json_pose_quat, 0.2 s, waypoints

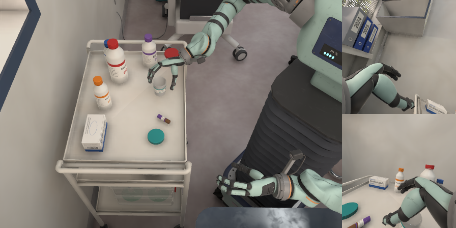R 352 -447 898, 68 23 -70, 57 -77 29, 68, tips 13 -1 104, 18 79 105, 4 80 106. L 498 -41 1010, 17 -96 -24, -93 -7 -37, 61, tips 13 -2 105, 18 -76 106, 4 -76 105. Camera 820 82 1711, -40 -41 -82, -72 70 0
{"right": {"position": [0.352, -0.447, 0.898], "rotation": [0.018, 0.857, 0.340, 0.388], "gripper": 0.068, "thumb": [0.013, -0.001, 0.104], "index": [0.018, 0.079, 0.105], "middle": [0.004, 0.080, 0.106]}, "left": {"position": [0.498, -0.041, 1.010], "rotation": [0.296, 0.493, -0.616, 0.539], "gripper": 0.061, "thumb": [0.013, -0.002, 0.105], "index": [0.018, -0.076, 0.106], "middle": [0.004, -0.076, 0.105]}}

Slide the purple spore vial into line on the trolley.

{"right": {"position": [0.363, -0.428, 0.896], "rotation": [0.042, 0.832, 0.454, 0.316], "gripper": 0.069, "index": [0.018, 0.080, 0.105]}}
